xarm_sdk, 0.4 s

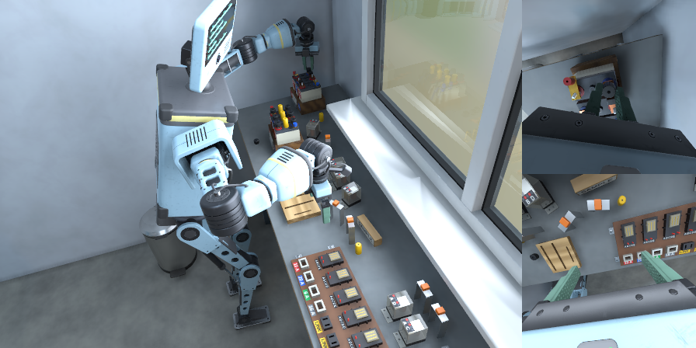R 333 -436 205, 0 1 -100, 0 -100 -1, 110. L 605 513 167, 0 1 -100, 89 -46 -1, 23. Base. Camera 96 -1275 1113, 7 76 -65, 96 -22 -15
right.set_servo_cartesian([332.7, -435.5, 204.5, -179.5, 0.0, 0.0])
right.set_gripper_position(850)
left.set_servo_cartesian([605.5, 512.7, 167.2, -179.7, -0.2, 62.7])
left.set_gripper_position(181)
base.move(0.0, 0.0, 0.0)

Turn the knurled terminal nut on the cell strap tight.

right.set_servo_cartesian([332.6, -435.8, 204.4, -179.4, 0.0, 0.0])
left.set_servo_cartesian([606.1, 511.2, 166.2, -180.0, -0.3, 16.7])
left.set_gripper_position(297)
base.move(0.0, -0.2, 0.0)
